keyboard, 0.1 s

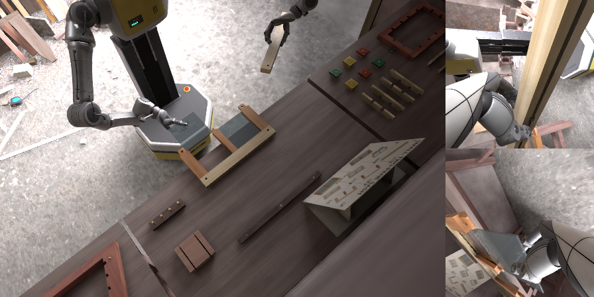R -297 1376 837, 93 -26 -24, 20 95 -25, 0, tips 17 42 134, 24 59 136, 6 56 134, -11 53 131. L 156 1236 1200, -24 64 -73, 95 0 -31, 41, tips 14 -22 134, 25 -79 135, 7 -79 135, -11 -73 131. Base. Camera 1388, -7 89 45, 100 8 0

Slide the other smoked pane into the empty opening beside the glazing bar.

R> d1 thumb 0 -1 0 L> x15
